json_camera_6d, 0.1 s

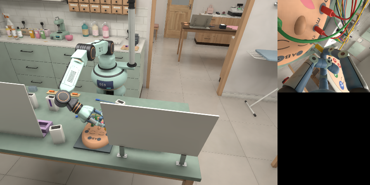R -186 173 928, 80 56 22, 59 -63 -51, 13, tips 0 29 102, 6 3 143, -7 3 143. Base. Camera 755, 4 -84 -54
{"arm": {"position": [-0.186, 0.173, 0.928], "rotation": [0.146, -0.537, 0.831, 0.585, -0.630, -0.510], "gripper": 0.013, "thumb": [0.000, 0.029, 0.102], "index": [0.006, 0.003, 0.143], "middle": [-0.007, 0.003, 0.143]}, "base": [0.000, 0.000, 0.000]}

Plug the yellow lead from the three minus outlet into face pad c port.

{"arm": {"position": [-0.183, 0.176, 0.927], "rotation": [0.146, -0.537, 0.831, 0.586, -0.630, -0.510], "gripper": 0.000, "thumb": [0.000, 0.028, 0.102], "index": [-0.004, 0.002, 0.138], "middle": [0.003, 0.001, 0.137]}, "base": [0.000, 0.000, 0.000]}
